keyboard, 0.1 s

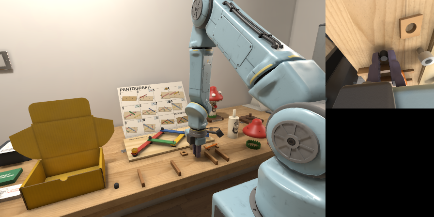R 127 378 581, 0 100 0, -32 0 95, 15. Base. Camera 403, -1 29 96, 100 5 0

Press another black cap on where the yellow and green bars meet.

> a14 r8 w12 x15
